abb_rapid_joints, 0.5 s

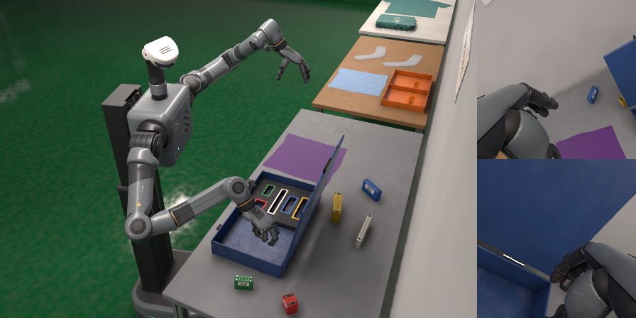R joints 2 54 -17 128 18 -85 65, 516 -323 161, 4 -1 -100, 90 -44 4, 48, tips 17 12 124, 26 76 125, 6 77 124, -13 40 66. L joints 60 81 -19 117 82 -98 46, 539 277 502, 0 0 -100, -100 0 0, 96, tips 17 13 122, 29 -106 123, 6 -107 125, -18 -107 121. Torso joints 745. Base. Camera 647 -1325 1237, -17 79 -59, 98 20 -2
T_ROB_R: MoveAbsJ [2.5,54.2,-17.0,128.1,17.8,-84.8,65.1], vmax, fine, tool0;
T_ROB_R: g_MoveTo 47.9;
T_ROB_R: Set_thumb [17.1,12.1,123.7];
T_ROB_R: Set_index [26.2,76.4,124.7];
T_ROB_R: Set_middle [5.6,76.7,124.3];
T_ROB_R: Set_ring [-13.1,40.5,66.4];
T_ROB_L: MoveAbsJ [60.4,80.9,-18.7,116.9,81.9,-97.7,46.4], vmax, fine, tool0;
T_ROB_L: g_MoveTo 96.0;
T_ROB_L: Set_thumb [16.9,12.7,121.9];
T_ROB_L: Set_index [29.1,-106.0,123.5];
T_ROB_L: Set_middle [5.6,-106.9,124.6];
T_ROB_L: Set_ring [-18.0,-107.0,121.0];
Set_torso [745.1];
Set_base [0.0,0.0,0.0];

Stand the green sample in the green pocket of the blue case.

T_ROB_R: MoveAbsJ [3.0,51.0,-17.5,123.5,10.0,-94.6,79.5], vmax, fine, tool0;
T_ROB_R: g_MoveTo 46.4;
T_ROB_R: Set_thumb [17.2,14.3,123.8];
T_ROB_R: Set_index [26.4,78.1,123.8];
T_ROB_R: Set_middle [5.6,77.3,124.6];
T_ROB_R: Set_ring [-13.1,40.5,67.4];
T_ROB_L: MoveAbsJ [60.3,81.0,-18.6,117.0,81.8,-97.6,46.4], vmax, fine, tool0;
